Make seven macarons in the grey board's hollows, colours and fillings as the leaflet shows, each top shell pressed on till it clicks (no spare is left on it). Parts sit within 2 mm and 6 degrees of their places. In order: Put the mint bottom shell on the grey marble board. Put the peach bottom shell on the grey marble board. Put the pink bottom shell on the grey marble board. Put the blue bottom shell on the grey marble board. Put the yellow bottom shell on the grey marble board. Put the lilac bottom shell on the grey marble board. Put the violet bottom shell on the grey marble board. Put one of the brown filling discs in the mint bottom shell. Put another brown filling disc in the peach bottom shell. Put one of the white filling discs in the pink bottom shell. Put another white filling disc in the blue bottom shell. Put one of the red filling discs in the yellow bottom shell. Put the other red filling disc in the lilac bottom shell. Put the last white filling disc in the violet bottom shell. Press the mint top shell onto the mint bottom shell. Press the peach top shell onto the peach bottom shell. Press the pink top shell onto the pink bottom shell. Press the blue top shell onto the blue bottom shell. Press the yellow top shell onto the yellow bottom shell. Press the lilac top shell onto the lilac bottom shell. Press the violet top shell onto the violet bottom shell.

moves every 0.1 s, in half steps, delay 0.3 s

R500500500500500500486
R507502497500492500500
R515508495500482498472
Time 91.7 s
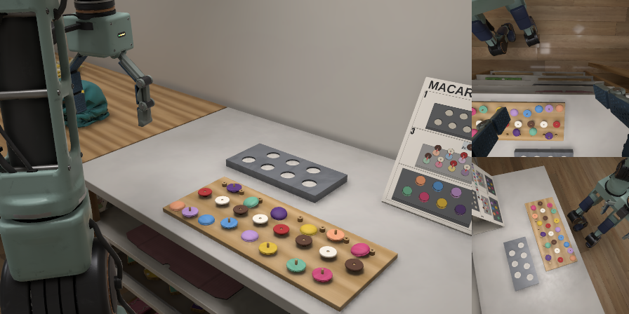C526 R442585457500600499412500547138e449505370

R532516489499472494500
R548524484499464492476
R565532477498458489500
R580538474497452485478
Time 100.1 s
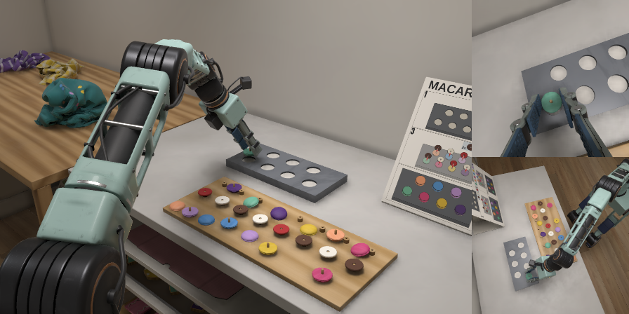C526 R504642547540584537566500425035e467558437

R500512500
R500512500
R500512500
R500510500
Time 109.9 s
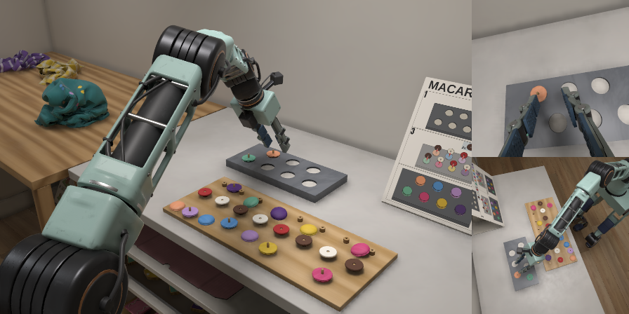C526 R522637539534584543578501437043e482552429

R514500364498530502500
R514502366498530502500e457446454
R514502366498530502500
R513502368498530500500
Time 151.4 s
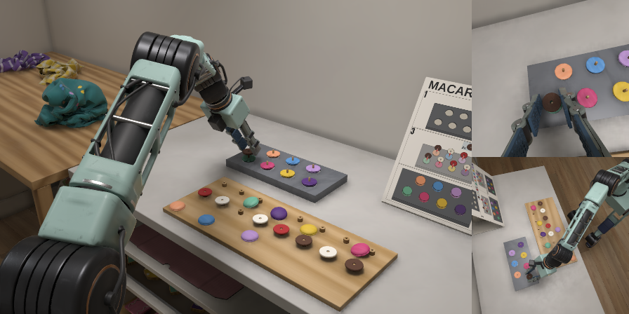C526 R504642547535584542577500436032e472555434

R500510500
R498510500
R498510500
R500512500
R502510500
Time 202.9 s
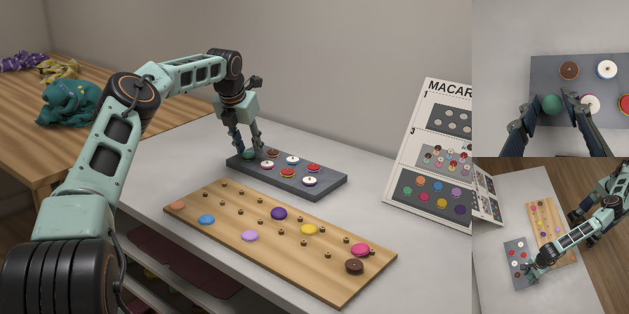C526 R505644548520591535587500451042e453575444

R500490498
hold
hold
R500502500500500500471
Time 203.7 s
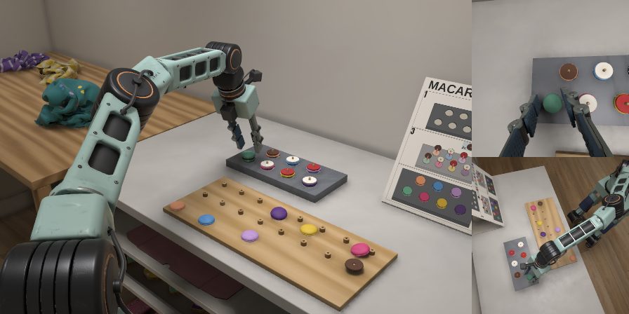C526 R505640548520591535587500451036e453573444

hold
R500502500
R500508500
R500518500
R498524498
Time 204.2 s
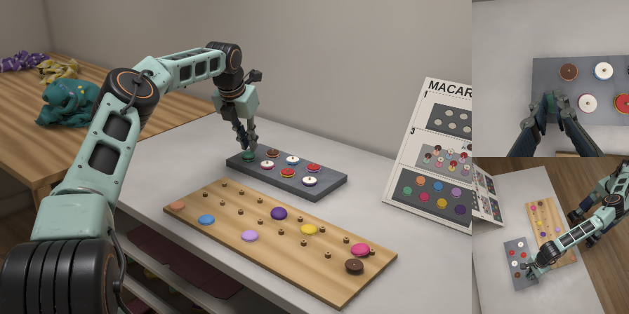C526 R505640548520591535587500451013e453573444

R499530496
R498534498
R498536498
R498536498
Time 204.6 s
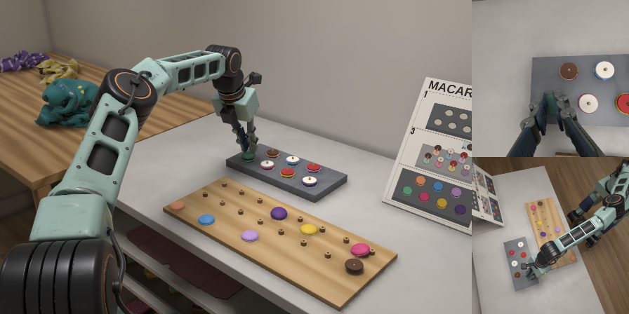C526 R505642548520591536587500451013e452573444

hold
hold
R500512500
R498488500
R493474493
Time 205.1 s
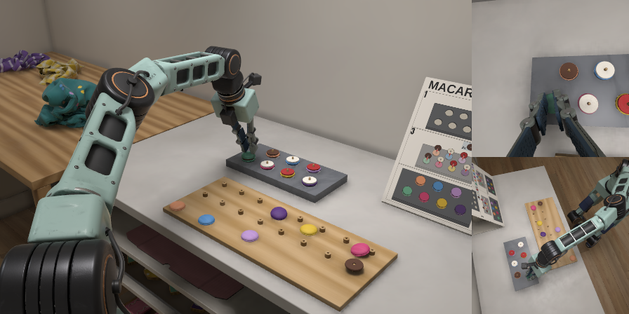C526 R505642548521590537587500451013e451573444

R483464481502500498500
R467476460504498499500
R452490441505498497500
R439496422505498497530
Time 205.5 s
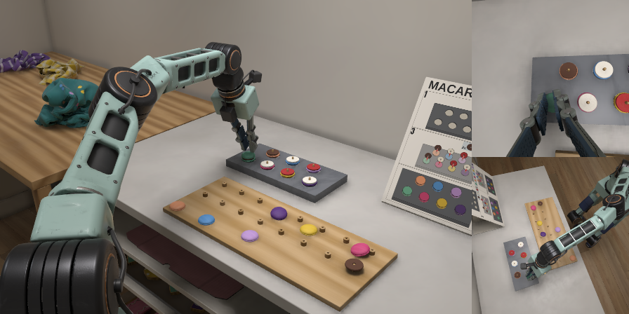C526 R504640547520591535587500451013e451571444

R427498408505496497500
R417500396505496495500
R414502391505496495500
R417502394505496497500e441420406
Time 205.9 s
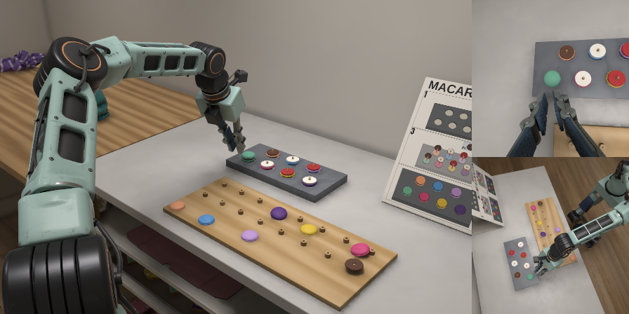C526 R495636535521589540588501452014e432556436

R421502397505498497500e458428405
R425506406505498497500e469442413
R437510422503498496500
R457514446502498498500
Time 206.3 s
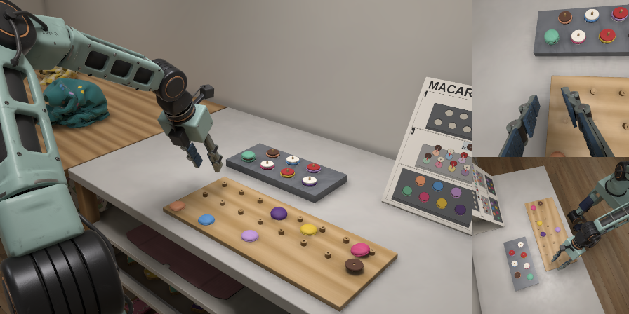C526 R477636512522586546589501455043e415537416

R477522471
R492522490
hold
hold
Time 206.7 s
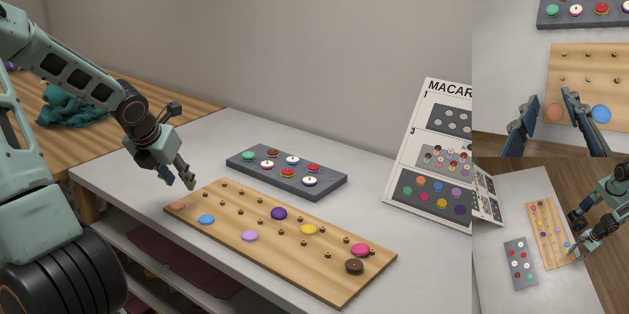C526 R464638495523584550590500457043e412526400

hold
hold
R502516500
R502528500
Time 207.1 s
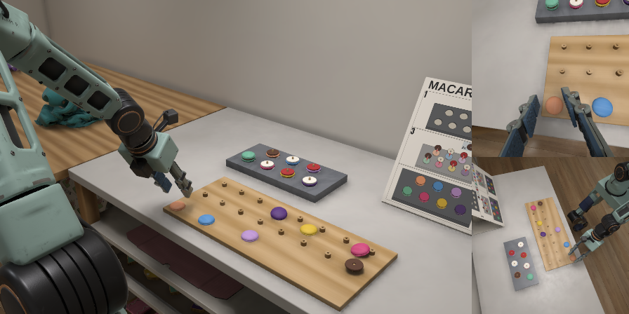C526 R463641493523584549590500457043e412525401

R502532500
R500528500
R500520500
R500512500
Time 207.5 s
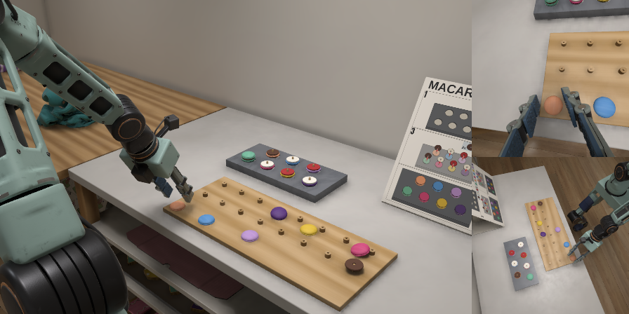C526 R463645493523584549590500457043e414526403

hold
R500504500
hold
hold
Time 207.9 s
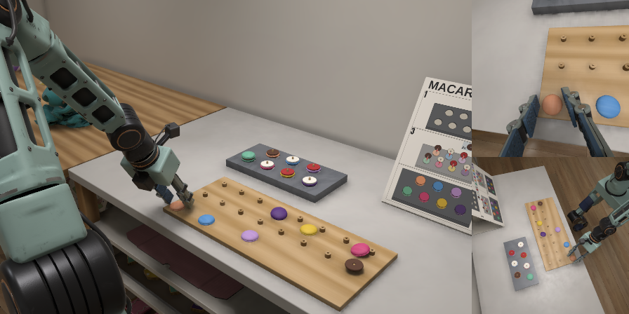C526 R463648493523584549590500457043e419525405

R500504500500500500490
hold
hold
hold
hold
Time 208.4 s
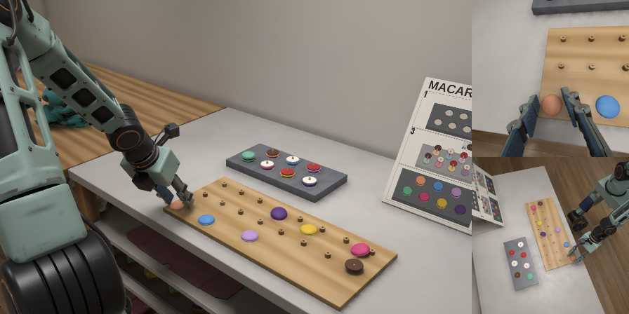C526 R463648493524583550590500457040e419525405

hold
R500484502
R503464507
R524446527500502500500
R548446549500504500500
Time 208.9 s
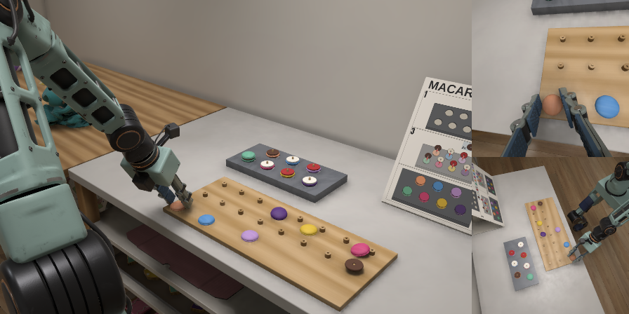C526 R463648493524584549590500457035e419525405

R569464569500504500500
R585480584500504500500
R590494589500504500500
R588498589502504500500
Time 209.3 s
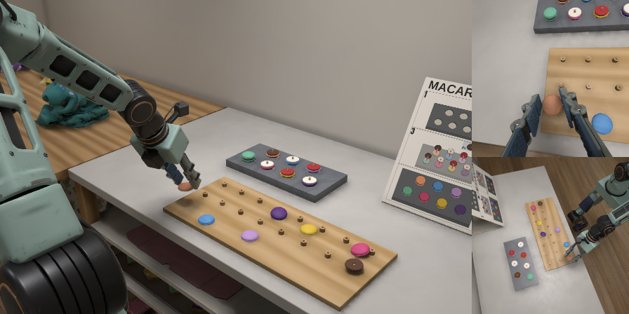C526 R470638501524584549590500456035e412528405

R588500589502504500500
R589498591502504498500
R588500591502504498500
R588498591504504499500
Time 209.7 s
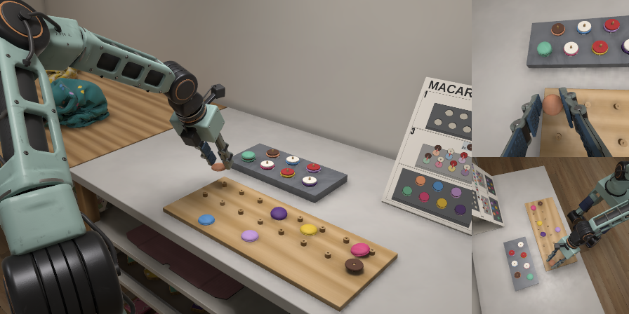C526 R489636520525584547588500453035e420540421

R586498588504504501500
R579500583504504501500
R567506569
R551512554504502499500
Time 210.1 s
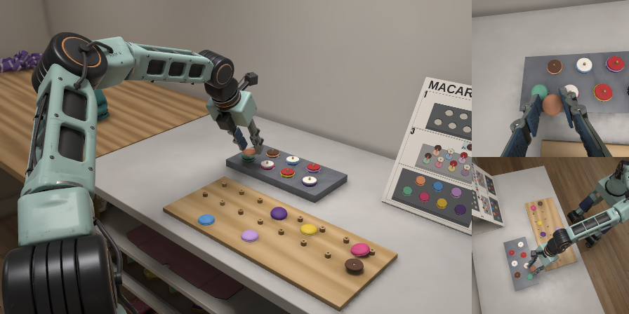C526 R508636539528584546586499450035e435556437

R529518532
R510522514
R499516506
R500504502502500500500
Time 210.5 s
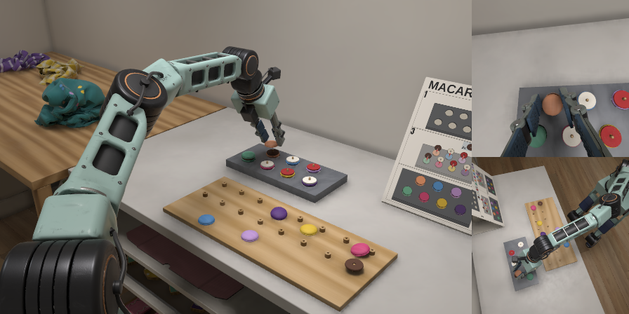C526 R521639552529584545585499447035e456573444

hold
hold
R500504502
R500508502
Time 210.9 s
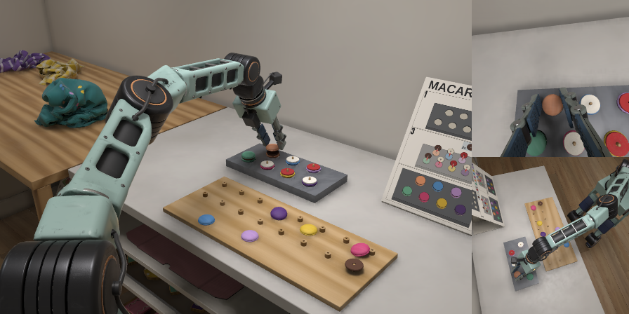C526 R521641553529584546585500447035e458576444

R500510500
R500508500
R500506498
R502504498
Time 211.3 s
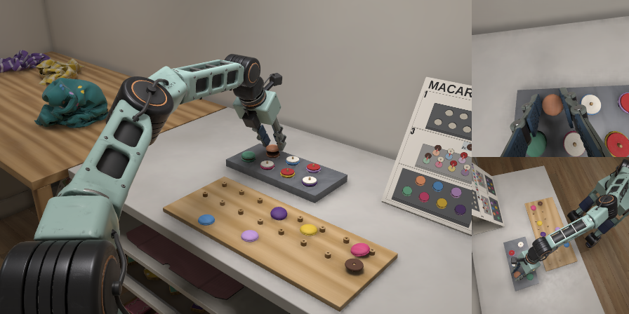C526 R521642554529584546585500447035e458577445

hold
R502500500
hold
hold
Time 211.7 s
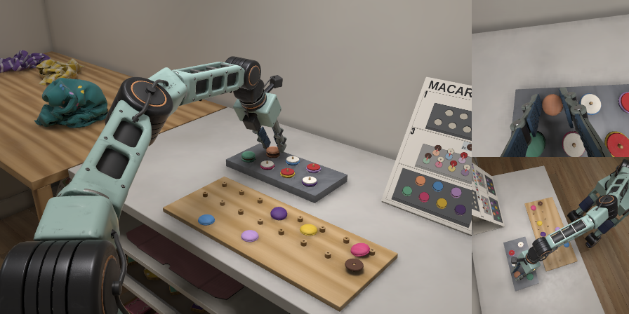C526 R521643553529584546585500447035e458577445

hold
R500502500500500500507
hold
R500500500
hold
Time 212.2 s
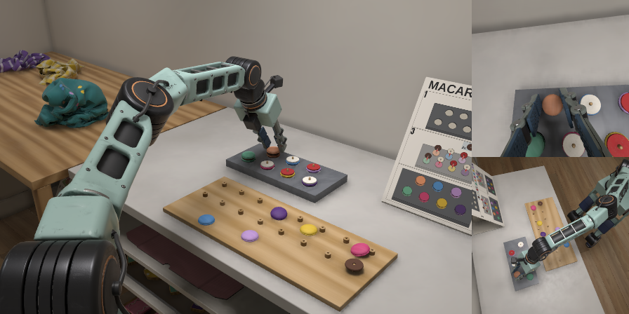C526 R521643553529584546585500447035e458577445

R500498500
R500492500
R498484498
R499484496
R496488497
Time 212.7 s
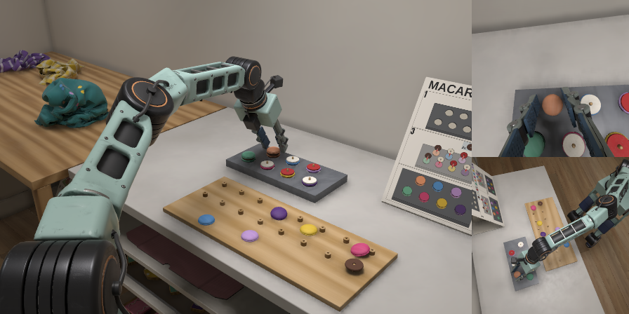C526 R521643553529584546585500447042e458577445

hold
hold
hold
R500500498500500500471
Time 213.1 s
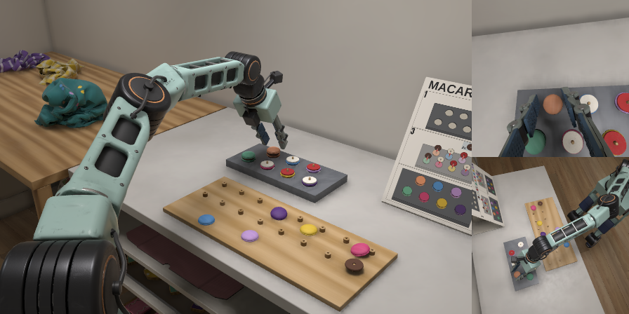C526 R521640553529584547585500447042e457575444

hold
R500500500
hold
hold
hold
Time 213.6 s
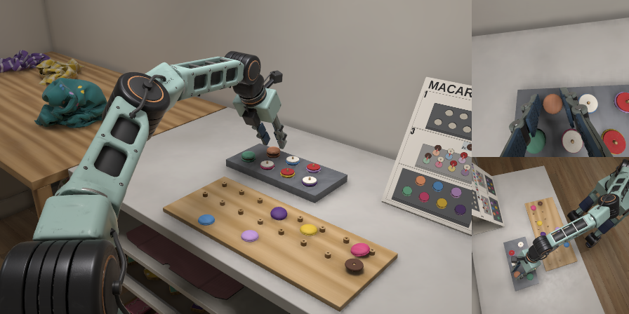C526 R521640553529584546585500447032e457575444

R500504500
R500512500
R500522500
R498526498
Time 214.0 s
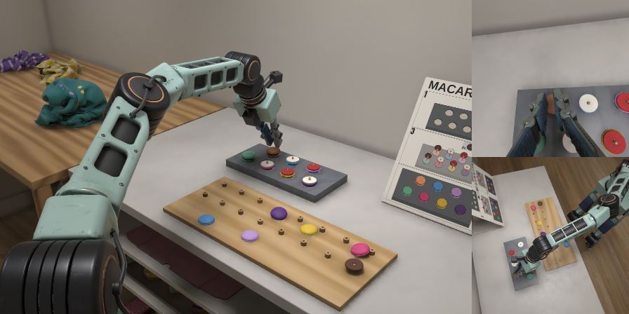C526 R521640553529584546585500447013e457575444

R498532498
R498536498
R500536498
hold
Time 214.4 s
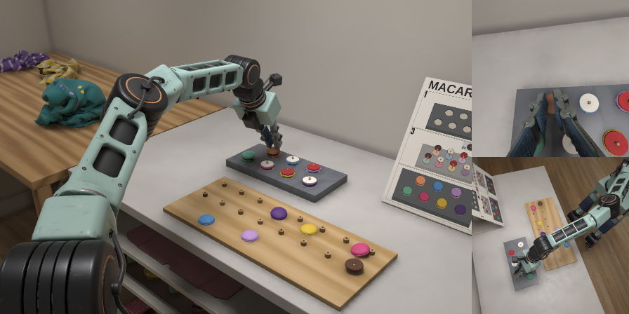C526 R521642552529583548585500448013e456575444

hold
R500512500
R502488498
R506474491498504502500
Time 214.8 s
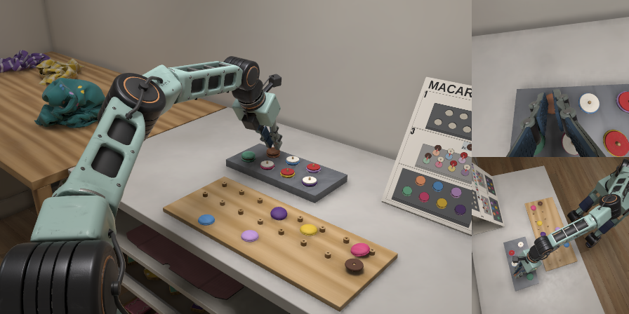C526 R521642552529583548585500448013e455575444

R510466475500510500500
R519476440500522498500
R529490406500536498530
R535496384503544496500
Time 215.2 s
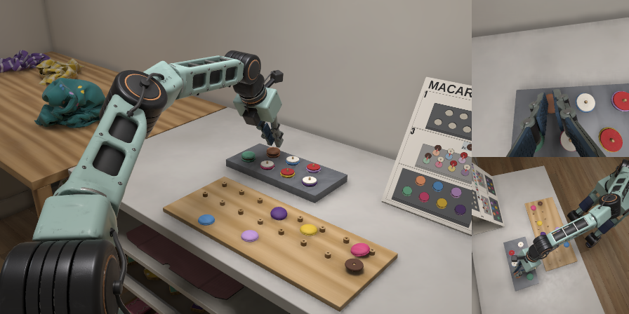C526 R522639551530584546584500446013e456574444

R538500375501546496500
R541502371501546496500
R541502373501548496500
R541502373498548498500
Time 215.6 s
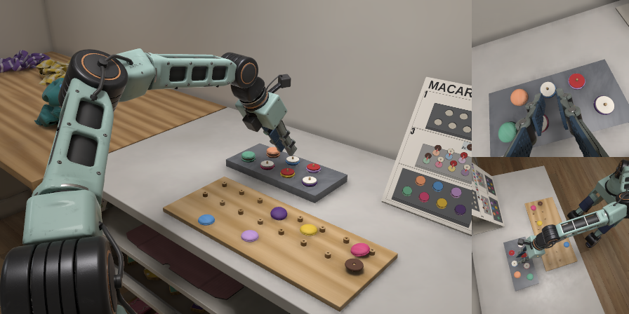C526 R528636530542582538567500426029e442564441

R543502372498548498500
R543500374501548496500
R541500371501550496500
R541502373499548496500
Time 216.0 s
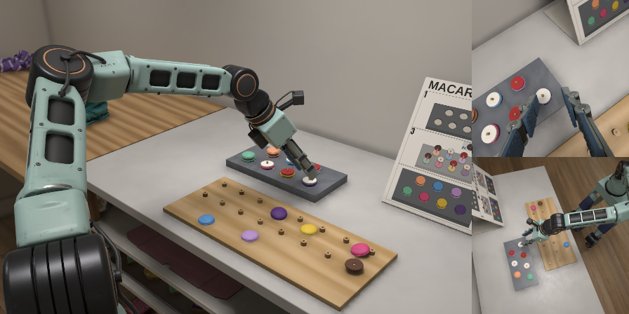C526 R537636503554581522538500407043e430561438

R543504374498548498500
R542502375500548498500
R541502381501544496500
R534506398499538496500
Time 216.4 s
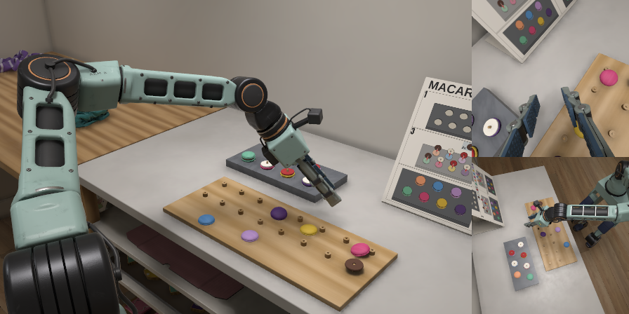C526 R546637475561579503503501400043e425564437

R524512423498530498500
R517520452498520500500
R508524479500510500500
R501518494
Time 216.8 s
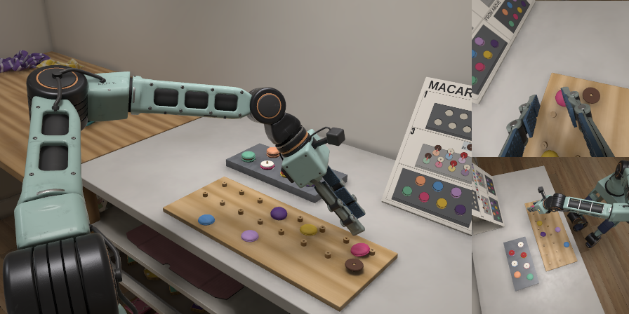C526 R554637452561578485474502404043e427569440

hold
hold
hold
R502510502
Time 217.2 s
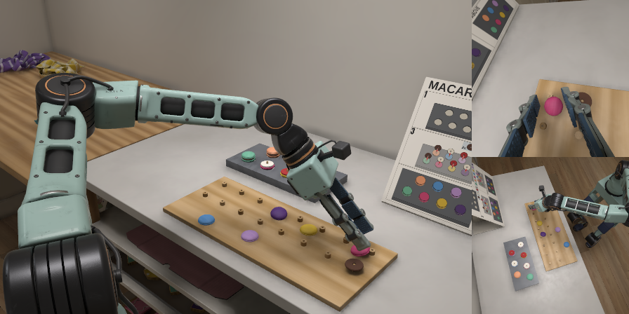C526 R556641447560578481467503406043e429573441

R502522502
R502528502
R500524502
R500518500
R500512500
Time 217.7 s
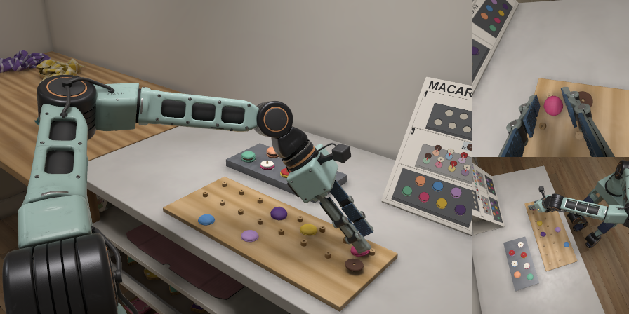C526 R556643447560578481467502406043e429574442

hold
hold
R500500500500500500490
hold
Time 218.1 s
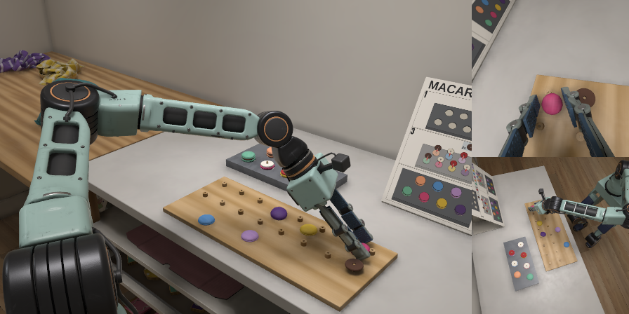C526 R556648447560578481467503406043e430576442

hold
hold
hold
hold
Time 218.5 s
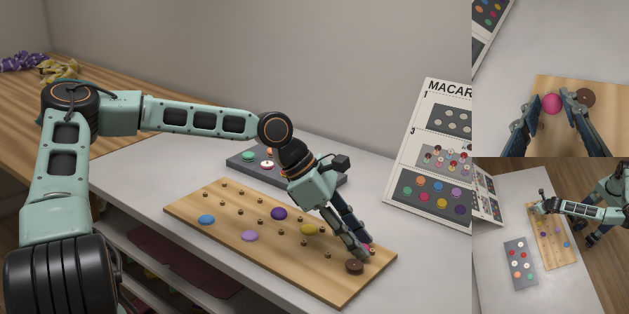C526 R556648447560578481467503406035e430576442

R500496502
R497476504500496500500
R494456513500490502500
R480450545499480506500
R465456583497470508500
R454470610496462509500
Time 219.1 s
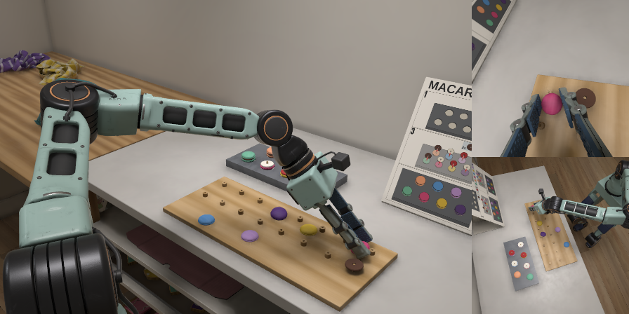C526 R556646448560578482468502405035e429575442

R448488621496458509500
R447498627498458510500
R444500630498458510500
R445500626498458512500
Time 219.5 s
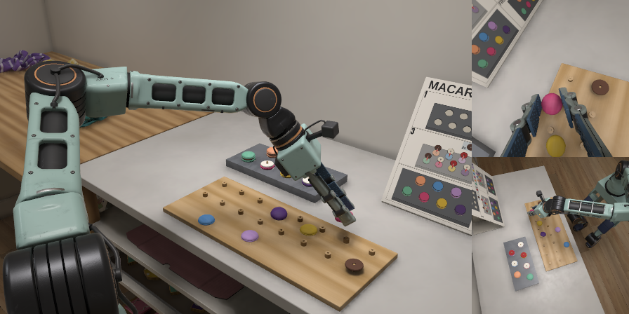C526 R549637464558581493489499401035e427566439

R445500626498456512500
R447498629498456512500
R447498629500458510500
R447500625500458510500
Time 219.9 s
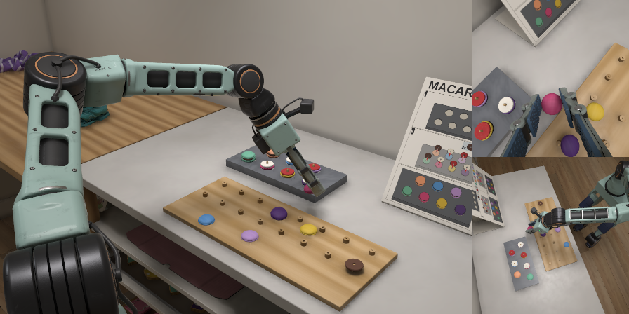C526 R537636491552585508520497402035e428563438

R450502619498460510500
R457508606498466510500
R467516582501472508500
R481524547503482507500
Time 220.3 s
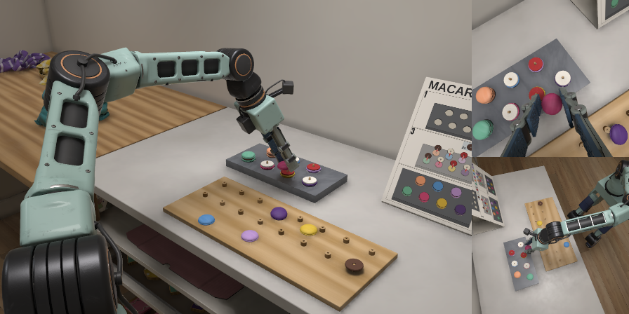C526 R525636519541589520550497413035e437564440

R495530517
R501522504
R500508502502498500500
R500500500
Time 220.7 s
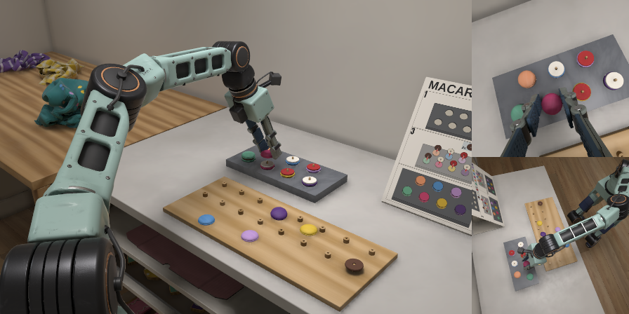C526 R517639536531592526566499425035e449571444

hold
hold
hold
R500504500
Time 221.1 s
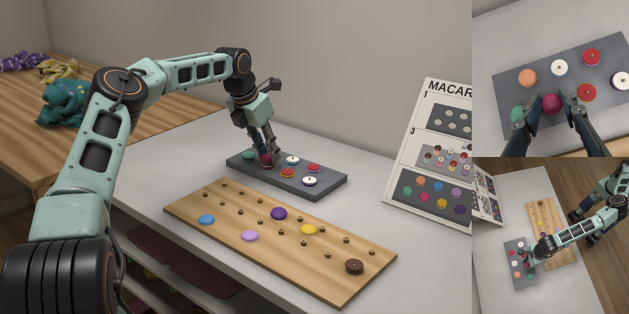C526 R517642537530591527567500426035e449572444

R500508500
R500510500
R500508500
R502506500
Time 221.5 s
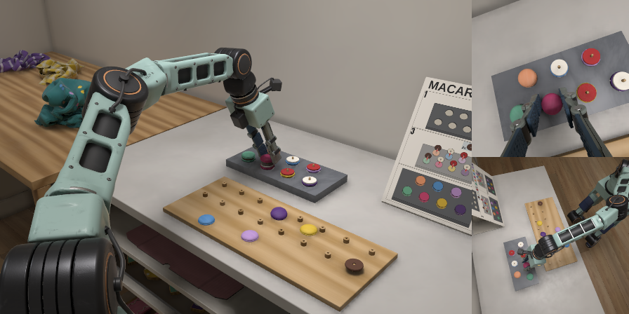C526 R517642537530591527567500426035e449572444

R502504498
hold
hold
hold
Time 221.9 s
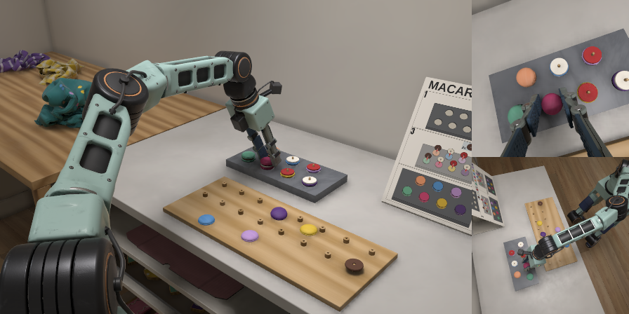C526 R517644537530591527567500426035e449573444

hold
R500500500500500500507
hold
hold
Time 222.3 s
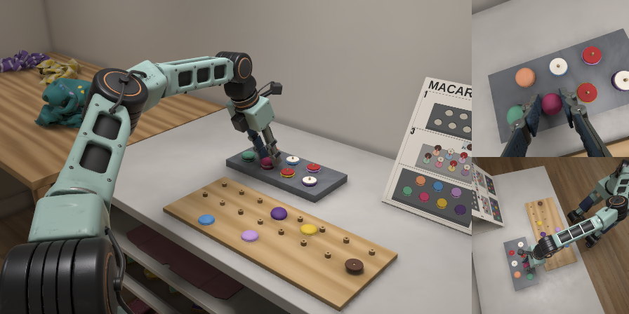C526 R517644537530591527567500426035e448573444

hold
R500494500
R500484500
R500480500
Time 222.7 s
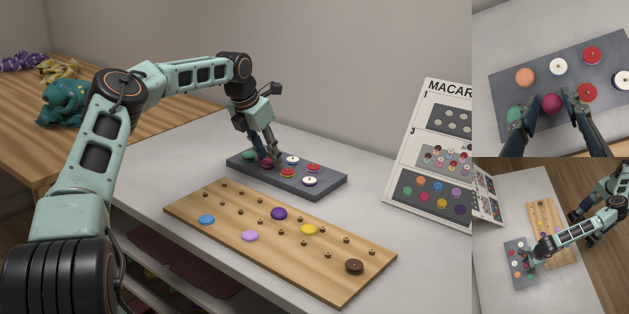C526 R517644537530591527567500426042e448573444

R500484500
R498490500
hold
hold
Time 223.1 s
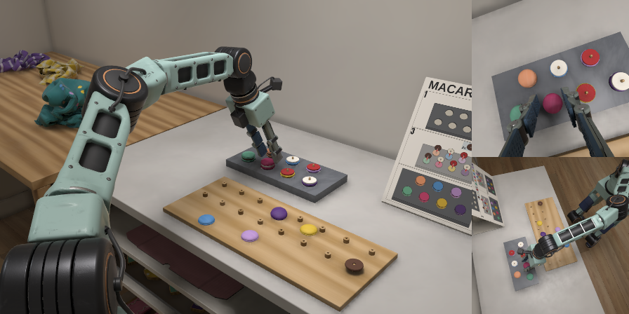C526 R517641537530591527567500426042e449571444

R500502498500500500471
hold
R500500500
hold
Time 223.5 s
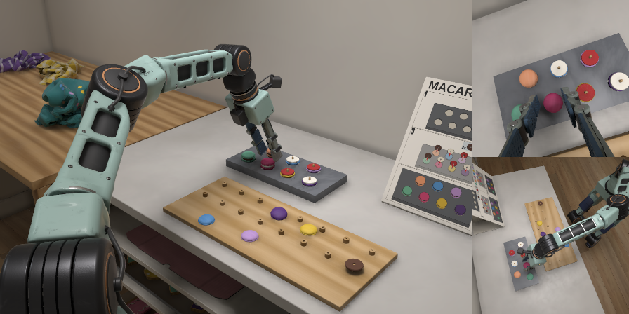C526 R517640537530591527567500426042e449571443

hold
hold
hold
R500508500
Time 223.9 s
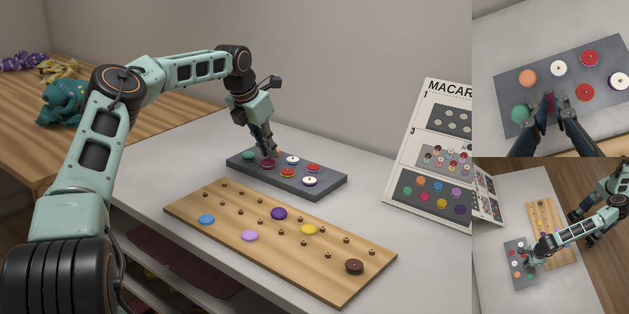C526 R517640536530591527567500426013e448571443

R500516500
R498522500
R498526498
R498530498
R498532498
hold
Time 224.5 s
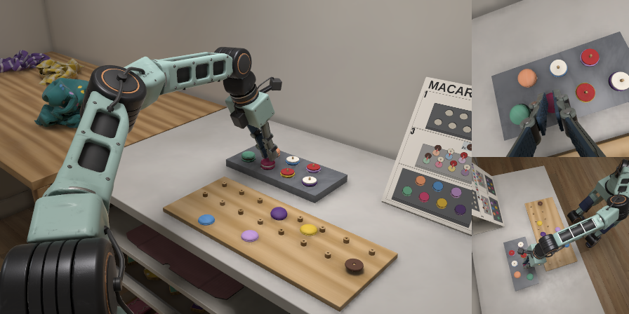C526 R517642536530591528567500426013e448571444

hold
R500508500
R500488500
R495476491
